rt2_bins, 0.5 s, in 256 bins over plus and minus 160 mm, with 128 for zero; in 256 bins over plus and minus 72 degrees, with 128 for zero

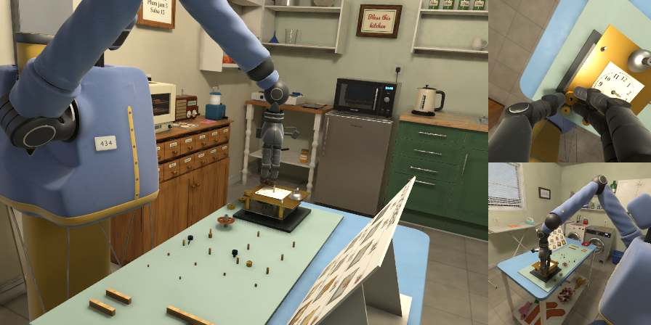R 549 262 105, 0 -1 -100, 59 -80 1, 12, tips 0 -19 176, 15 16 178, -15 16 177. Base. Camera 1141 -782 472, -53 81 -26, 82 57 8

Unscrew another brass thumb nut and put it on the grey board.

0 127 127 128 129 128 221 232 128 121 130 128 133 129 128 132 129 128 128 128
